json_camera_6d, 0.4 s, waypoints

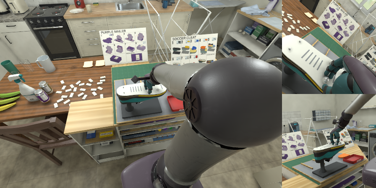R 42 -23 712, 0 67 75, -21 -73 65, 20, tips 15 29 124, 24 65 126, 7 64 125, -10 41 66, -22 39 59. Base. Camera 754, 0 -65 -76
{"arm": {"position": [0.042, -0.023, 0.712], "rotation": [-0.977, 0.159, -0.139, -0.211, -0.730, 0.650], "gripper": 0.020, "thumb": [0.015, 0.029, 0.124], "index": [0.024, 0.065, 0.126], "middle": [0.007, 0.064, 0.125], "ring": [-0.010, 0.041, 0.066], "little": [-0.022, 0.039, 0.059]}, "base": [0.000, 0.000, 0.000]}

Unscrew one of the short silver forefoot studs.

{"arm": {"position": [0.041, -0.024, 0.713], "rotation": [-0.960, -0.214, 0.181, 0.281, -0.724, 0.631], "gripper": 0.020, "thumb": [0.015, 0.030, 0.124], "index": [0.024, 0.065, 0.126], "middle": [0.007, 0.064, 0.125], "ring": [-0.010, 0.041, 0.066], "little": [-0.021, 0.039, 0.059]}, "base": [0.000, 0.000, 0.000]}
